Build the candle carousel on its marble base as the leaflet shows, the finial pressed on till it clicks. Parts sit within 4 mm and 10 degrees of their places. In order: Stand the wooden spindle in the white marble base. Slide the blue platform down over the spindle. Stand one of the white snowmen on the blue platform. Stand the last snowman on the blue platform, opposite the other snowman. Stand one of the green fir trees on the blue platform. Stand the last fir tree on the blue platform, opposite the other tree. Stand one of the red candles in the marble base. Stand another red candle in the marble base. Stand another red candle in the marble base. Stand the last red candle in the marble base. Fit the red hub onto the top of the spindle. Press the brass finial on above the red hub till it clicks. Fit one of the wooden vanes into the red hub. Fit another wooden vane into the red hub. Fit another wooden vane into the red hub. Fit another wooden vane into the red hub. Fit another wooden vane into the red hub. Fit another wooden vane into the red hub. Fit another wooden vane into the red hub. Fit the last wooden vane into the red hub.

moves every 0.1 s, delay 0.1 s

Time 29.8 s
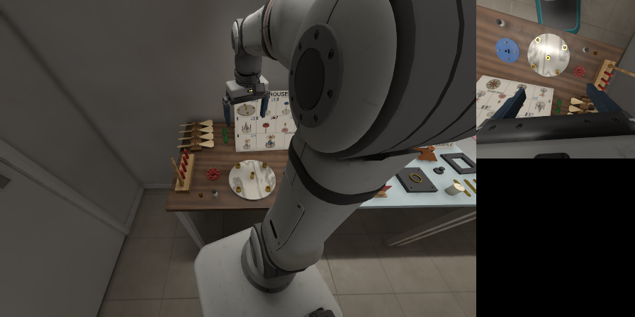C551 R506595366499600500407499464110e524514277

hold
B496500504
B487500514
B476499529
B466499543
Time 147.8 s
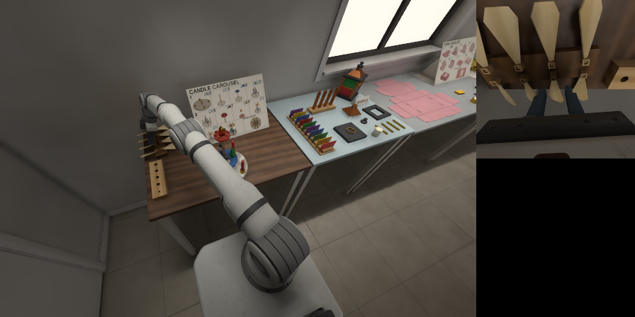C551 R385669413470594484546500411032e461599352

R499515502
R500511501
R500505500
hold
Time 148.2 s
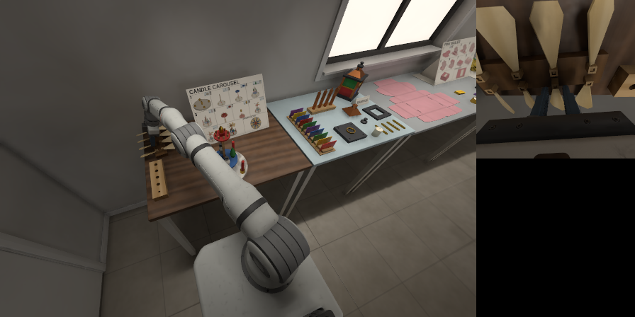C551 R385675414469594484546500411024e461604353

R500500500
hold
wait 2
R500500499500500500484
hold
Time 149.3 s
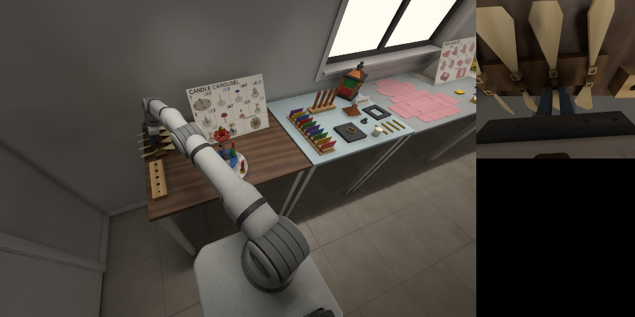C551 R385675414469594484546500411011e461604352

R503500494
R505500490
R506500488
R505500491
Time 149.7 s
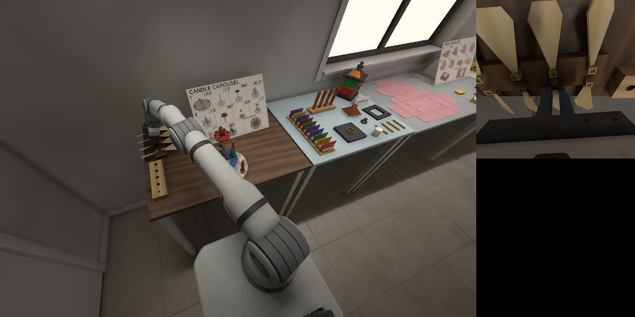C551 R386675412469594484546500411011e462597352

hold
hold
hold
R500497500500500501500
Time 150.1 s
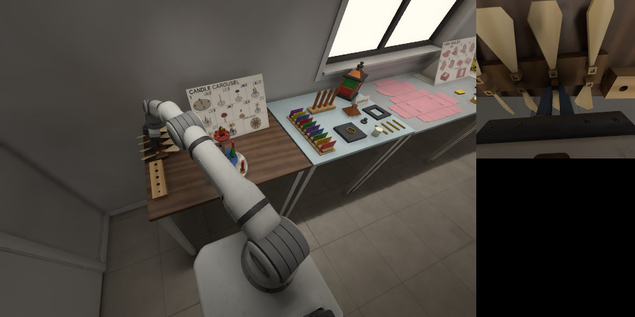C551 R387675410469594484546500411011e462592351

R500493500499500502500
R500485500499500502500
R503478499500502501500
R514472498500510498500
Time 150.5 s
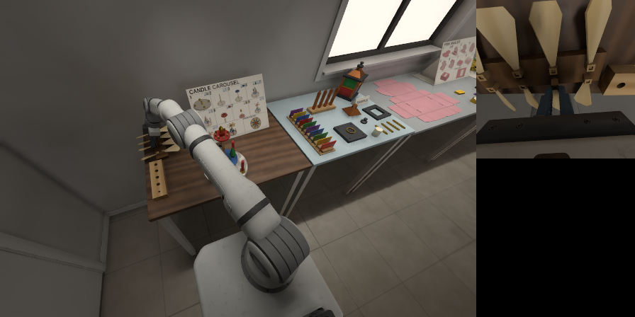C551 R387672410467593483546500411011e463590351

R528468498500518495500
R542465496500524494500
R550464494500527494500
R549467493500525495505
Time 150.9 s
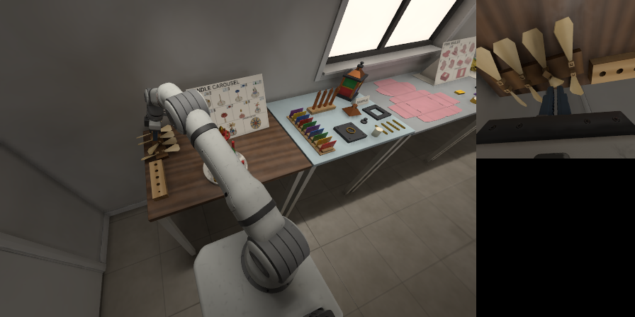C551 R398659409469595491523499403003e470568346

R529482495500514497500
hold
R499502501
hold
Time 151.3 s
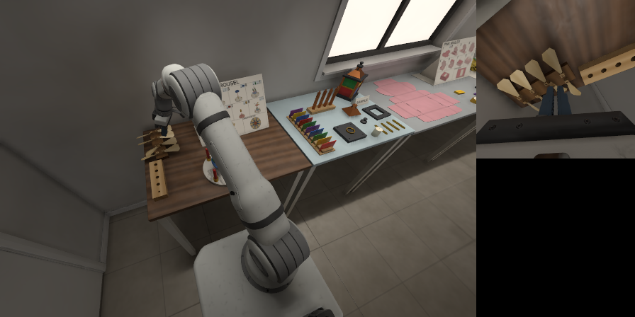C551 R411650407472596498500498400006e477554340

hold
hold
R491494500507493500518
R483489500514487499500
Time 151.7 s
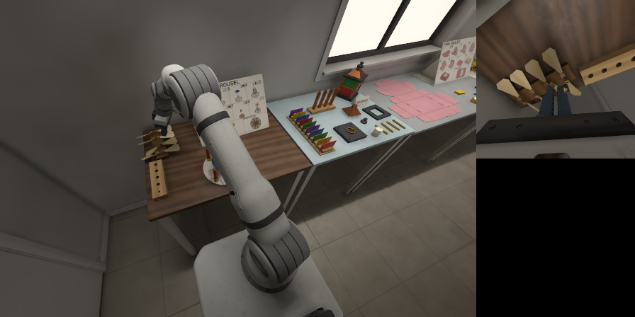C551 R411650407472596498500498400006e477554340

R476493498517483498500
R474502497518482498500
R476514497519481497500
R479521496519482496500
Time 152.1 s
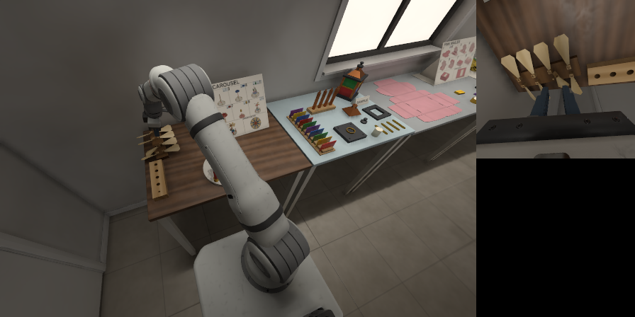C551 R402648407473595514523521405024e473552335

R482525496518483495500
R484526498517484494500
R489524498514487495500
R493520499511490496500
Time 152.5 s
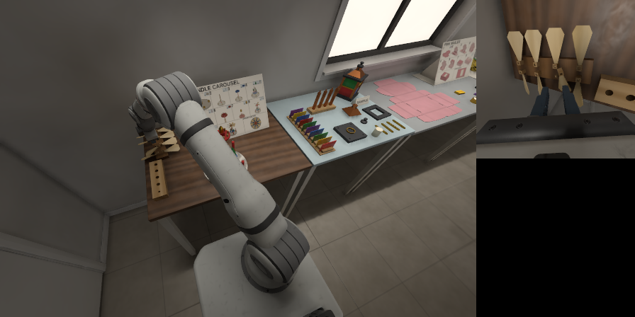C551 R394659405474591532549542423024e466555332

R497514500508493497500
R499509500505496498500
R500504500
R500501500
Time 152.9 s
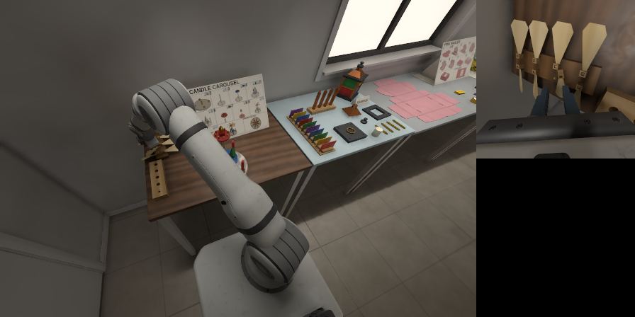C551 R392665405473587541559548435024e463558331

R500500500500500500500
hold
R500502500
R501511503
R502520506499499499500
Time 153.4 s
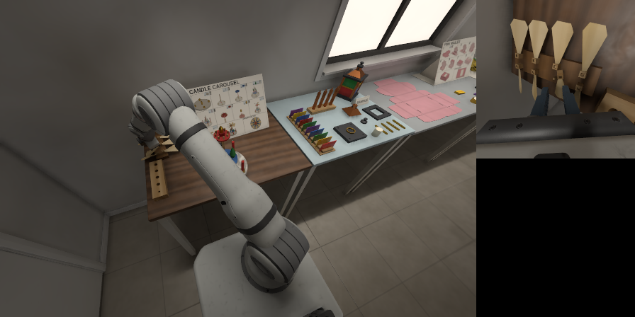C551 R392666405474587541559548435024e463558331

R502521506
R501515505
R500507503
R500502501
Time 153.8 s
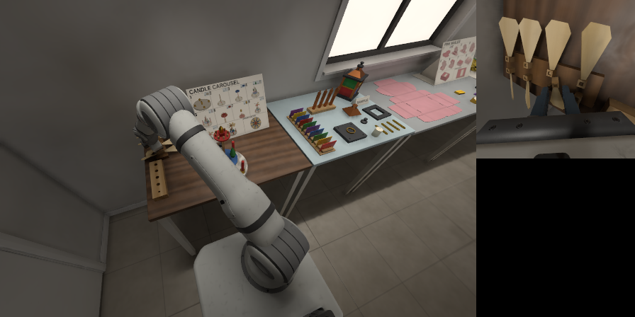C551 R392674407474588540560547435024e461564334

hold
hold
R501500500500500500484
hold
hold
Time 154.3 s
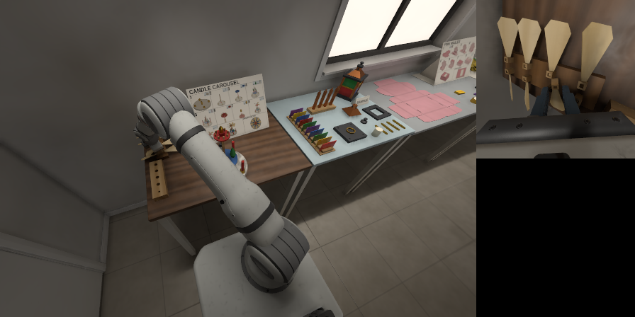C551 R392675407474588540560547435024e461564335

hold
hold
hold
R500498499500500500495
R500492499
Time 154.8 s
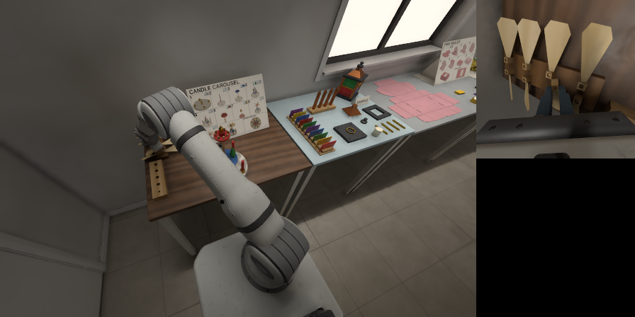C551 R392675407474588540560547435011e461564335

R500485500
R500481500
R501480500500501501500
R509477498497508503500
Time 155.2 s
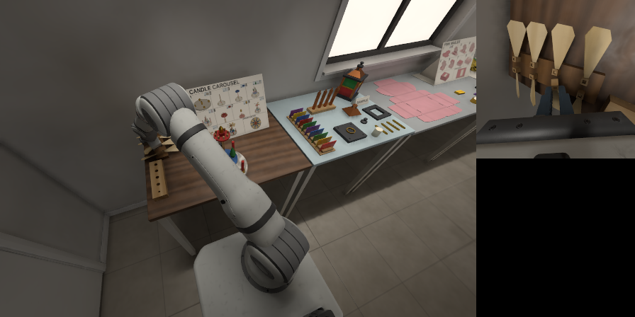C551 R392668407474588540560547435011e462561334

R519471496495516506500
R530465494493522508500
R537462493492525509500
R540461493492526509500
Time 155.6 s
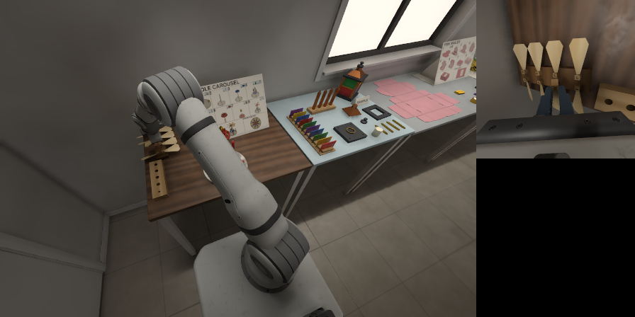C551 R402655406475589539537546419011e469551330

R541462493492527509500
R541463493492527509500
R541464493492527508500
R541466493493527508500
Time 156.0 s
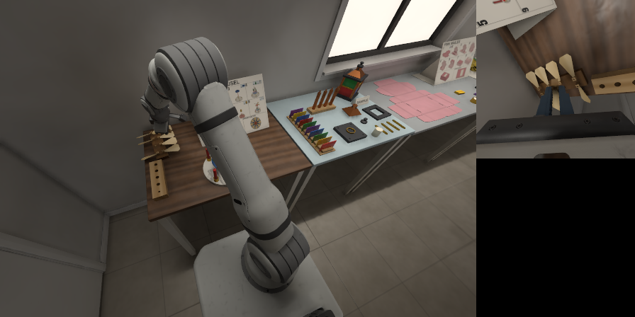C551 R419639403478590538495538408011e482537323

R541469492493527508500
R543473491493527508500
R545476490493527508500
R548479489494527508500
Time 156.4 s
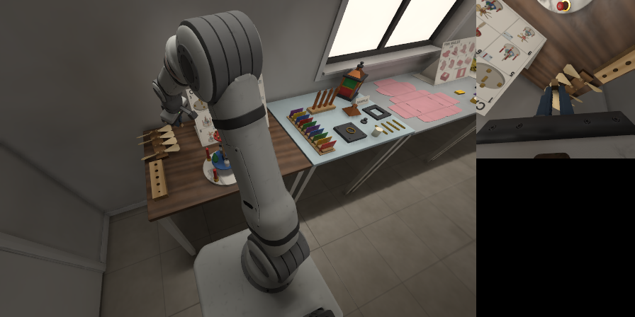C551 R438626400482591536455525414011e495527315

R550481489494527508500
R552482488494527508500
R551483488495527507500
R545486489495524506500
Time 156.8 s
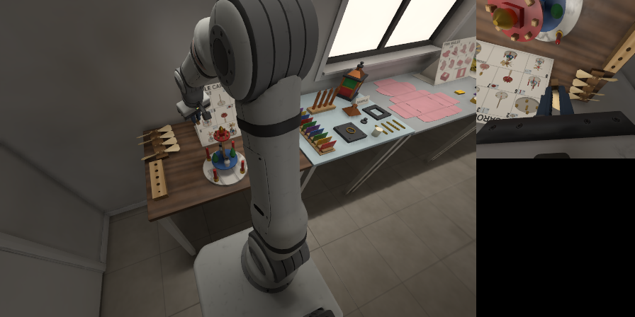C551 R460618395485592535422510438011e508519304

R537490491496520505500
R526495495497515504500
R515498497498510503500
R506499499499505501500
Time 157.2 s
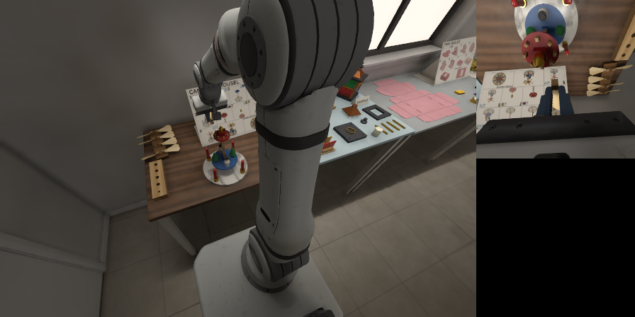C551 R474614392487593534408501462011e515516297

hold
hold
R509504498500499500500
R517508497
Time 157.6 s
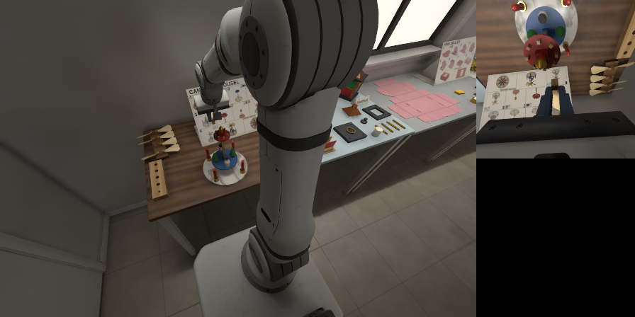C551 R475614391488593534407501464011e516516296

R515510497
R507510498
R502509499
R500506500500499500500
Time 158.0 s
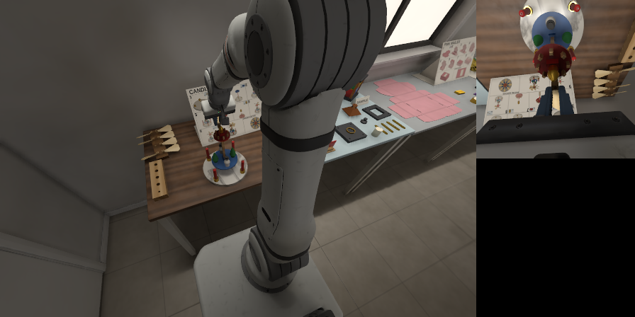C551 R480619390487593533407500464011e517516296

R500505500
R500506500
R500508500
R500509500
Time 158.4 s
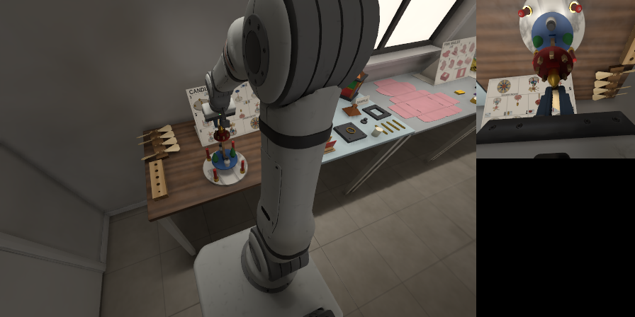C551 R480621390487593533407500463011e516516297

hold
hold
hold
hold
R500501500500500500510
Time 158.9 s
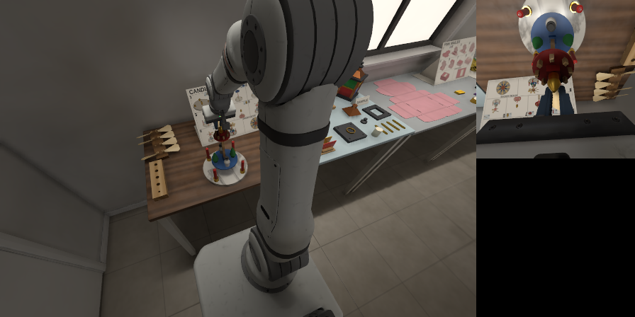C551 R480623390487593533407500463011e516517298

R500501500500500500504
hold
hold
hold
